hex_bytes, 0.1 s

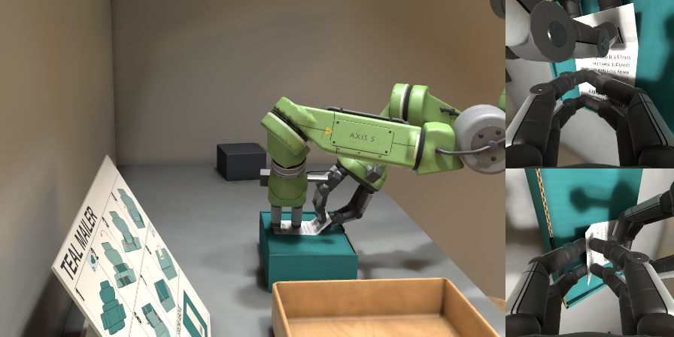R 144 424 1256, -57 82 -3, -82 -57 -5, 0, tips 19 -8 146, 18 7 147, -18 7 147, -18 -7 147. L 72 437 1264, 3 83 56, -7 56 -83, 0, tips 19 1 144, 18 -8 147, -18 -8 147, -18 0 142. Base. Camera 517, 0 26 97, 100 -2 0

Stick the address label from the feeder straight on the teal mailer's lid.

7FF7FF7FB800800800F868007DE7FB8008258008008267FF8007DE7FB800800800800800800FFF800800800800800800800800800800800800800800800
